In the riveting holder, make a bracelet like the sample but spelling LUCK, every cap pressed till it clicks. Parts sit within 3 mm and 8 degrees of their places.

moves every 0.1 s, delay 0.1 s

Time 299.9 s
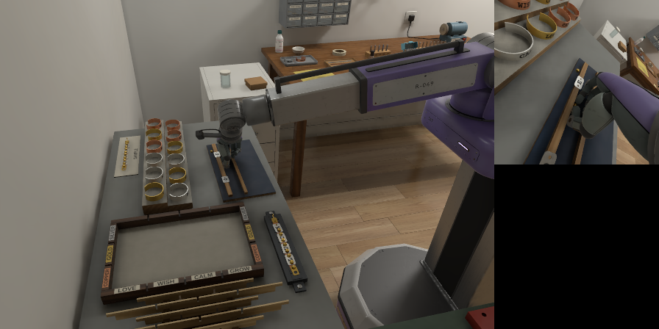C534 R482661487502599488484512598000t517537604i519558604m507536587r491531578l482532570e514603469

Rt500499500i500498500
Rt500500498i500499499m500500499r500499498l501500500
Rt500501498i500499499m500498496r500499496l501499497
R501499501t501502498i501497498l501499496
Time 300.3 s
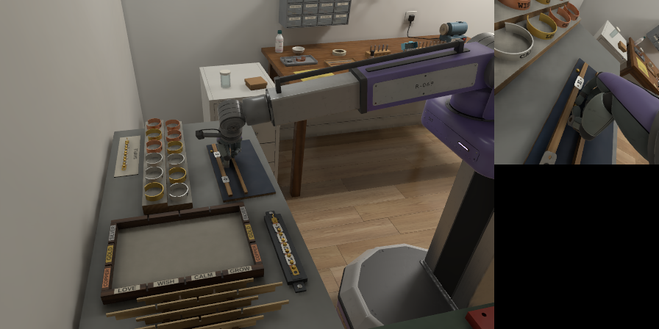C534 R482661487502599488484512598000t517537604i519555603m507536586r491531578l482532570e514603469

R501497501t501504499m500498496r500499496l502499496
R501495501m500498496r500499496l502499496
R501494500i500497498m500498496r500499496l501500496
R501491500t500504498m500499496r500499496
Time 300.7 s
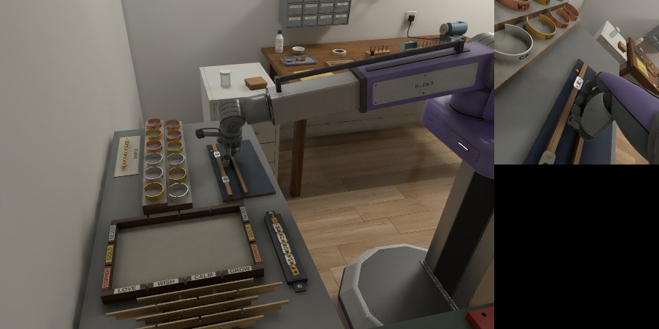C534 R482660487502599488484512598000t518538604i520555603m507533581r492530573l483530564e514603469

R501488500m500499497r500499496l500500498
R501490501m500500497r500499496l500500498
hold
hold
